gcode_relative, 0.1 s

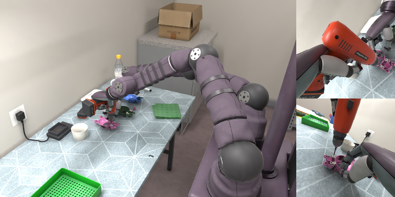R 732 -205 712, -4 40 -91, 48 81 34, 0, tips 15 35 139, 23 49 140, 7 50 140, -9 36 58, -23 36 52. L 712 -75 831, 25 12 -96, -93 31 -21, 0, tips 56 -42 128, 17 -22 85, 5 -25 73, -8 -22 68, -19 -20 78. Camera 85 770 1505, 35 -79 -50, -91 -42 2

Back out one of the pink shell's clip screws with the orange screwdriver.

G4 P0
